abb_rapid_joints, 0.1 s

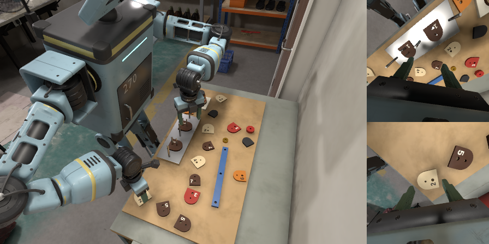R joints 93 78 -123 140 -124 67 8, 228 -325 59, 1 0 -100, 87 -49 1, 70. L joints 91 15 -93 116 80 -89 54, 309 5 158, 0 0 -100, 74 68 0, 70. Torso joints 508. Base. Camera 546 -603 840, -27 62 -73, 93 37 -4
T_ROB_R: MoveAbsJ [93.1,78.3,-122.7,139.7,-123.5,66.9,8.5], vmax, fine, tool0;
T_ROB_R: g_MoveTo 69.9;
T_ROB_L: MoveAbsJ [91.4,15.3,-93.4,116.0,79.9,-88.7,53.6], vmax, fine, tool0;
T_ROB_L: g_MoveTo 70.0;
Set_torso [507.6];
Set_base [0.0,0.0,0.0];

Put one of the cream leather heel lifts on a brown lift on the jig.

T_ROB_R: MoveAbsJ [93.2,78.3,-122.7,139.8,-123.5,67.1,8.5], vmax, fine, tool0;
T_ROB_L: MoveAbsJ [89.1,22.3,-93.0,115.9,77.9,-88.1,71.3], vmax, fine, tool0;
Set_base [-0.2,0.0,0.0];
